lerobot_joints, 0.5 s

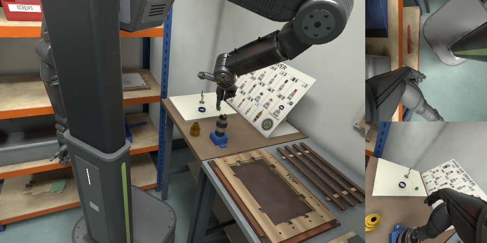R joints -13 84 -57 135 -25 -49 97, 254 -287 960, 3 -1 -100, 99 10 3, 61, tips 13 4 105, 20 77 106, 6 79 106, -8 34 55, -18 32 50. L joints -25 9 -8 33 10 -25 11, -111 273 625, -81 -5 -58, -56 -18 81, 81, tips 13 10 103, 18 -89 104, 3 -90 105, -11 -90 102, -24 -88 86. Torso joints 926. Base. Camera -521 -512 1375, 75 37 -55, 49 -87 9
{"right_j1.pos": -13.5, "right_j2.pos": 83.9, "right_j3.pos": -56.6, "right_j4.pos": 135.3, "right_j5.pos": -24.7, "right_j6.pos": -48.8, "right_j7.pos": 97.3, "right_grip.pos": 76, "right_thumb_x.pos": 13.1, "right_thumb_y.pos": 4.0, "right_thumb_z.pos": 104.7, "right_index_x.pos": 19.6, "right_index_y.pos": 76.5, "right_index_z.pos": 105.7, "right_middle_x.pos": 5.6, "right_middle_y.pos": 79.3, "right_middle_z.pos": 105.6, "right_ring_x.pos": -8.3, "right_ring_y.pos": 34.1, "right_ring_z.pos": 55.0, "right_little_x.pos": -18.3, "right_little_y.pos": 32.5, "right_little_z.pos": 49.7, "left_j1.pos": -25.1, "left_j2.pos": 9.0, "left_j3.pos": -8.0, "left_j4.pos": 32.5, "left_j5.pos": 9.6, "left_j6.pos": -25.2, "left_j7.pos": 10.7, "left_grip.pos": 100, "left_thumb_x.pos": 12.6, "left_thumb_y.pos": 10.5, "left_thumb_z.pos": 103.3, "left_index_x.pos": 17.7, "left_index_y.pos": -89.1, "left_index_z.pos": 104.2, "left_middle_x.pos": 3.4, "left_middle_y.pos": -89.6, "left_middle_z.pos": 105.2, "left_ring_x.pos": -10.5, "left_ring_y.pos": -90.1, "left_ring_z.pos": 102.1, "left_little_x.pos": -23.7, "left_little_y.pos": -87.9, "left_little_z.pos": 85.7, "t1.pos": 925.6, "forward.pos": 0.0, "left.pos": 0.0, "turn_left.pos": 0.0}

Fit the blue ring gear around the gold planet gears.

{"right_j1.pos": 12.4, "right_j2.pos": 64.4, "right_j3.pos": -65.1, "right_j4.pos": 120.3, "right_j5.pos": 5.9, "right_j6.pos": -37.8, "right_j7.pos": 52.2, "right_grip.pos": 55, "right_thumb_x.pos": 13.1, "right_thumb_y.pos": 15.5, "right_thumb_z.pos": 104.7, "right_index_x.pos": 19.6, "right_index_y.pos": 69.2, "right_index_z.pos": 105.6, "right_middle_x.pos": 5.5, "right_middle_y.pos": 70.0, "right_middle_z.pos": 105.6, "right_ring_x.pos": -8.3, "right_ring_y.pos": 34.1, "right_ring_z.pos": 54.0, "right_little_x.pos": -17.3, "right_little_y.pos": 33.5, "right_little_z.pos": 48.7, "left_j1.pos": -24.6, "left_j2.pos": 8.9, "left_j3.pos": -8.1, "left_j4.pos": 31.6, "left_j5.pos": 9.7, "left_j6.pos": -24.7, "left_j7.pos": 10.5, "left_grip.pos": 100, "left_thumb_x.pos": 12.6, "left_thumb_y.pos": 10.4, "left_thumb_z.pos": 103.3, "left_index_x.pos": 17.7, "left_index_y.pos": -89.0, "left_index_z.pos": 104.2, "left_middle_x.pos": 3.4, "left_middle_y.pos": -89.5, "left_middle_z.pos": 105.2, "left_ring_x.pos": -10.5, "left_ring_y.pos": -90.1, "left_ring_z.pos": 102.1, "left_little_x.pos": -23.6, "left_little_y.pos": -87.9, "left_little_z.pos": 85.7, "t1.pos": 926.5, "forward.pos": -0.1, "left.pos": 0.0, "turn_left.pos": 0.0}
